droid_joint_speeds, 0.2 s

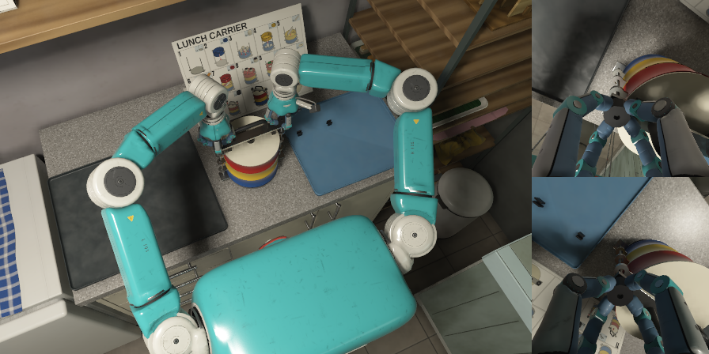R joints 109 51 -88 89 114 -87 -29, 482 -161 207, 0 0 -100, 5 100 0, 20, tips 0 -16 121, 16 0 122, 0 17 122, -18 0 122. L joints 118 30 -97 74 -56 81 46, 480 30 207, 0 0 -100, 96 -26 0, 19, tips 0 14 122, 20 0 122, 0 -18 122, -13 0 121. Torso joints 467. Base. Camera -93 126 1156, 40 -17 -90, -38 -93 0

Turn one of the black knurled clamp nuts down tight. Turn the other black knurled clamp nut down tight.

[0.16, -0.02, -0.25, -0.02, 0.15, 0.14, 2.18, 0.96, 0.000, 0.000, 0.000, 0.000, 0.000, 0.000, 0.000, 0.000, 0.000, 0.000, 0.000, 0.000, -0.17, 0.02, 0.26, -0.01, -0.21, 0.15, -2.13, 0.97, 0.000, 0.000, 0.000, 0.000, 0.000, 0.000, 0.000, 0.000, 0.000, 0.000, 0.000, 0.000, -0.001, 0.000, 0.000, 0.00]
